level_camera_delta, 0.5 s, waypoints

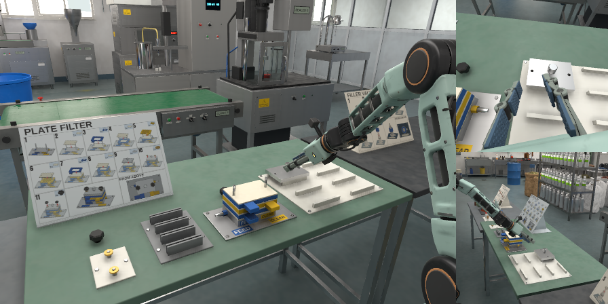R 243 463 1022, -39 66 65, 69 -25 68, 46. Base. Camera 577, 1 39 92, 100 -2 0

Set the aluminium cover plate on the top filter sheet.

R521516574465533511500
